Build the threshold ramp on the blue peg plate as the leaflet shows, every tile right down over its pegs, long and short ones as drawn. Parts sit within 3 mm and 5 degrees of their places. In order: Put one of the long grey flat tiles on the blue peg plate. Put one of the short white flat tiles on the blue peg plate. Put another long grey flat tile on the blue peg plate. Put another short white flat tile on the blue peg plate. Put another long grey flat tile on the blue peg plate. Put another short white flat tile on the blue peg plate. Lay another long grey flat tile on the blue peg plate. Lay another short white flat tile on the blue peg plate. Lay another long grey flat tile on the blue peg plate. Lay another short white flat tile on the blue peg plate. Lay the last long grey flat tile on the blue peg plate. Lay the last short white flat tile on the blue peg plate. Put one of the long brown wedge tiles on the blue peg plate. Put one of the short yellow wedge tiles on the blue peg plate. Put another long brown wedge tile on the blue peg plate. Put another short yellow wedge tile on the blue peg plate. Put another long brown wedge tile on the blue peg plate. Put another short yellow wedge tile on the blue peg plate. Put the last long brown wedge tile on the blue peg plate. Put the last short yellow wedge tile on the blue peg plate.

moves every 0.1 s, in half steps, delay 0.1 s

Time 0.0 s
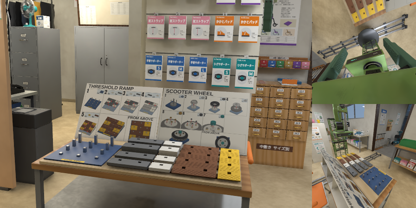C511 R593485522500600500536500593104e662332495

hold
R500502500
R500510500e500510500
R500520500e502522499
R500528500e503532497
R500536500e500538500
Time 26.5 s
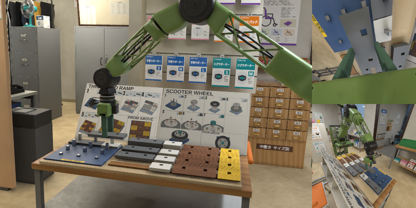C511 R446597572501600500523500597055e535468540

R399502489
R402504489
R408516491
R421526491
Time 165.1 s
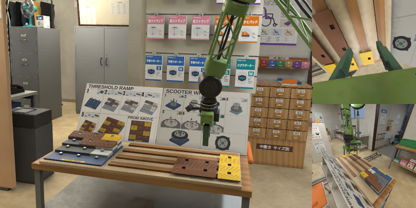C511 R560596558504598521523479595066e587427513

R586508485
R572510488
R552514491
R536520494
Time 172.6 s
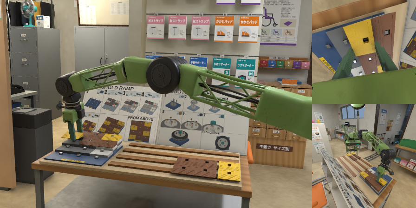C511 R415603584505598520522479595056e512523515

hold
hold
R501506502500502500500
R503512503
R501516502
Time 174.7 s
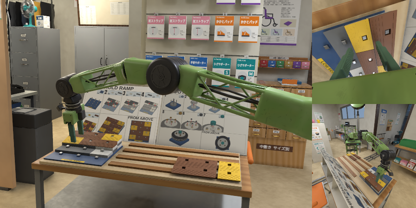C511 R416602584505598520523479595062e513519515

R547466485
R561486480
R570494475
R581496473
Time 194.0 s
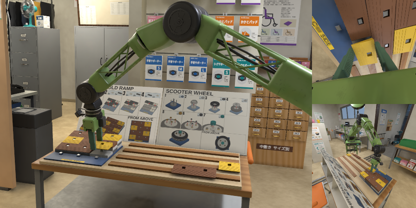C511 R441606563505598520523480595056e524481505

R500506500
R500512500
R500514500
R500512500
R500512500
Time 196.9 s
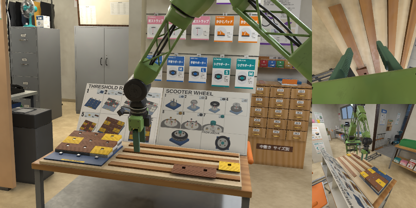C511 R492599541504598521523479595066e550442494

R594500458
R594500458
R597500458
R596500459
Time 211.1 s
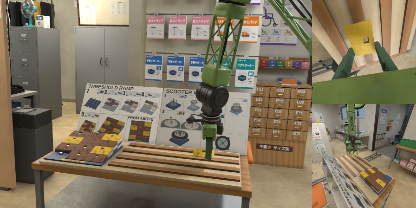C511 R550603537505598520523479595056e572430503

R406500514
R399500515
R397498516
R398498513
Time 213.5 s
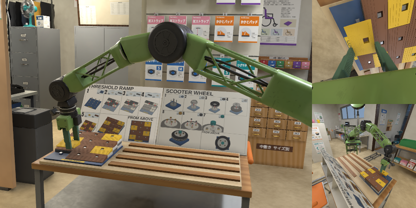C511 R414603555505598520523479595056e510503499

R464530506
R485524504
R496516501
R500510500
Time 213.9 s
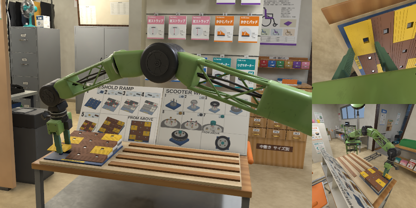C511 R409609556505598520523479595056e507513499

hold
hold
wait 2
R498504501
R498510501
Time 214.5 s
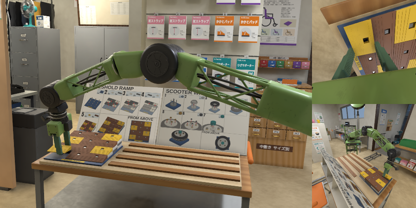C511 R409609556505598520523479595056e507513499

R500514503500498500500
R501512502
R501512502
R501512502
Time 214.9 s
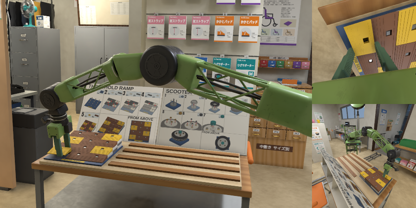C511 R409612557504598520522479595056e507515500

hold
R500502500
hold
hold
R502500499500500500510
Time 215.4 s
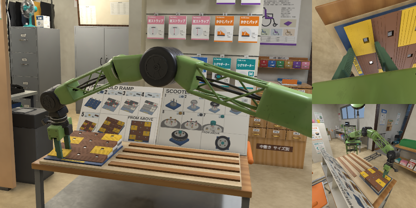C511 R409613557504598520522479595056e507515500

R500500500500500500506
hold
hold
R502490499
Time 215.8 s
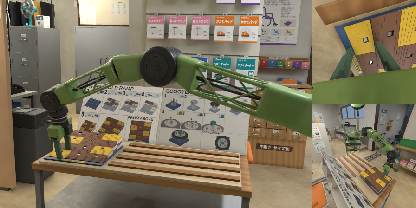C511 R409613557504598520522479595062e507515500

R502470499
R502444499
R506424501
R517418499500500500540
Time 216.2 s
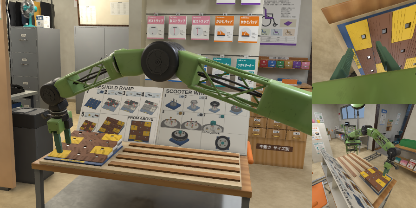C511 R409602557504598521522479595062e509508499

R530422499500500500540
R546430499500500500540
R558438499499502498532
R573444498
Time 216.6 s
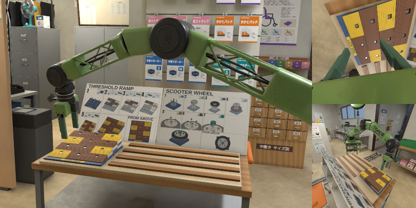C511 R419586557504598520522479595099e517489498

R586456498
R596464498
R601474498
R606482497
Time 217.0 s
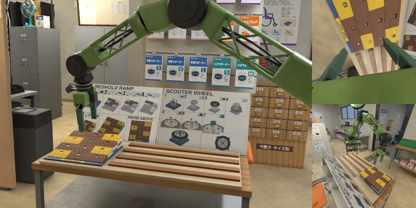C511 R440579556504598520522479595104e530466497

R607488496
R593496497
R570504498
R543510499
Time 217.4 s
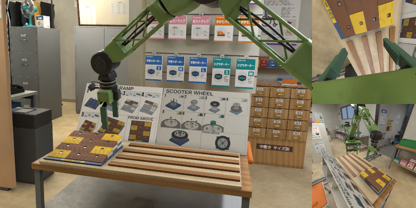C511 R460578555504598520522479595104e542452497

R518512501
R503510500
hold
hold
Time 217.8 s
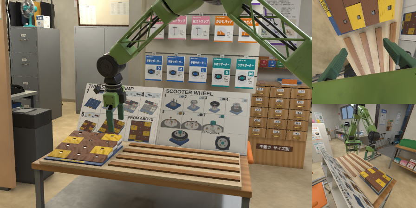C511 R462579555505598520522479595104e543451497

hold
hold
hold
hold
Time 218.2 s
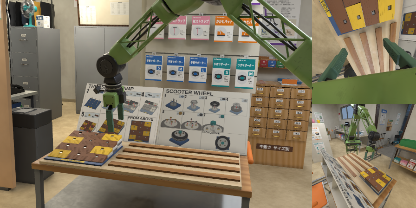C511 R462579555505598520522479595104e543451497

hold
hold
hold
hold
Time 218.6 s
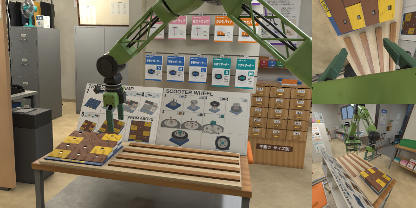C511 R462579555505598520522479595104e542451497

done
